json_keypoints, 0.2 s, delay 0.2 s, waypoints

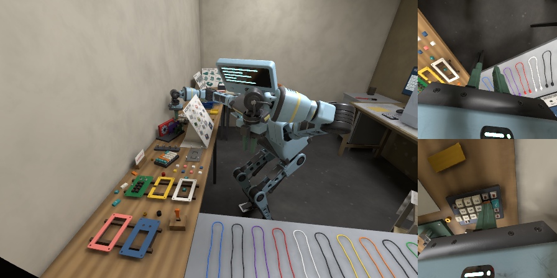R 509 -613 50, 0 -1 -100, 85 -52 0, 0. L 433 383 252, -1 0 -100, -34 94 0, 26. Base. Camera 835 940 645, -33 -82 -46, -93 38 -1
{"right": {"points": [509.3, -612.7, 170.4, 500.2, -608.2, 50.4, 517.2, -618.7, 50.4]}, "left": {"points": [435.0, 383.1, 371.6, 425.5, 404.5, 251.7, 441.2, 361.6, 251.5]}, "base": [0.0, 0.0, 0.000]}

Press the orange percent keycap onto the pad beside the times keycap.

{"right": {"points": [509.1, -612.4, 166.0, 499.9, -607.8, 46.0, 516.9, -618.3, 45.9]}, "left": {"points": [434.6, 382.3, 371.5, 424.7, 403.7, 251.7, 440.9, 361.0, 251.4]}, "base": [0.5, 0.5, 0.000]}
